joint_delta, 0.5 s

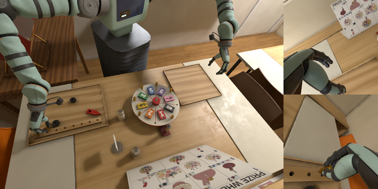R joints 28 108 -69 97 53 -35 112, 352 -659 77, 0 0 -100, 56 -83 0, 5, tips 13 29 104, 19 45 105, 3 47 105. L joints 96 65 -99 86 -88 32 -158, 622 192 193, -7 -29 -96, -97 26 -1, 57, tips 13 -4 104, 18 -74 105, 4 -74 105. Torso joints 217. Base. Camera 765 -479 706, -40 39 -83, 62 78 7

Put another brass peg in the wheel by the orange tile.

R627453515613544312503495t501510497i499493497m500495498 L502501500501500501500501t500500500i500500500m500500500 T499 B500500500
